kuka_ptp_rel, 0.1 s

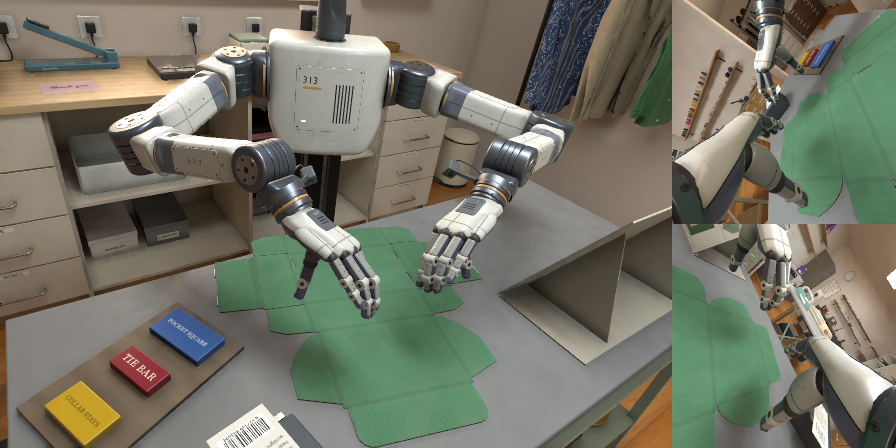R joints 77 28 -69 82 70 -51 -12, 696 -35 118, 35 6 -93, 49 84 24, 96, tips 15 -12 123, 21 106 124, 4 106 125, -13 107 122, -28 104 102. L joints 80 50 -75 96 84 -45 -19, 645 156 117, 35 -6 -93, -48 84 -24, 96, tips 15 12 123, 21 -106 124, 4 -106 125, -13 -107 122, -28 -104 102. Torso joints 630. Base. Camera 1174 -130 562, -83 15 -54, 11 99 10

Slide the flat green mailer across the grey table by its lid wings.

R: PTP_REL {A1 0.17, A2 -0.04, A3 0.13, A4 0.01, A5 0.07, A6 -0.25, A7 0.02}
L: PTP_REL {A1 0.22, A2 0.03, A3 -0.08, A4 0.00, A5 0.15, A6 -0.07, A7 0.00}
SET_torso({t1 -7.8})
